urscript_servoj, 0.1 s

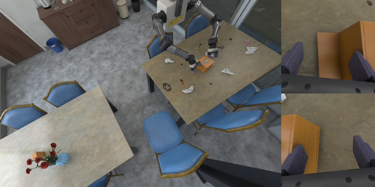R joints 92 25 -126 84 43 -22 -91, 670 -102 84, 60 36 -71, 29 -93 -23, 91. L joints 60 36 -77 93 35 -52 -114, 646 142 84, 67 -24 -71, -10 -97 22, 91. Torso joints 296. Base. Camera 1118 -956 1248, -42 12 -90, 51 85 -13
servoj([1.6105, 0.4426, -2.2014, 1.4692, 0.7509, -0.3816, -1.5965]) # right
rq_move(9) # right
servoj([1.0488, 0.6313, -1.3379, 1.6240, 0.6039, -0.9008, -1.9915]) # left
rq_move(9) # left
set_torso([0.296])
set_base([0.000, 0.000, 0.0000])

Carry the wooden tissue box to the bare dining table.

servoj([1.6890, 0.4935, -2.2203, 1.5649, 0.7849, -0.3904, -1.6065]) # right
rq_move(0) # right
servoj([1.0856, 0.6184, -1.3257, 1.6988, 0.6197, -0.9827, -1.9601]) # left
rq_move(0) # left
set_base([0.000, 0.000, -0.0001])
